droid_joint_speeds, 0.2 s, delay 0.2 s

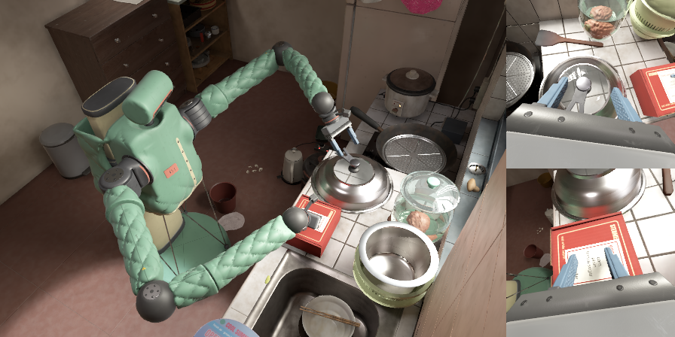R joints 95 38 -93 105 -66 48 -32, 756 51 313, 1 71 -71, 100 1 2, 50. L joints 118 70 -105 119 -102 59 30, 773 354 422, 66 -19 -73, -37 -92 -9, 80. Torso joints 463. Base. Camera 1094 -803 1537, -39 57 -72, 86 50 -7

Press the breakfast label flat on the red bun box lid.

[-0.02, 0.00, 0.00, -0.01, -0.01, -0.01, -0.02, 0.37, -0.02, 0.03, 0.01, -0.02, 0.05, -0.04, -0.01, 0.27, -0.001, 0.000, 0.000, 0.00]
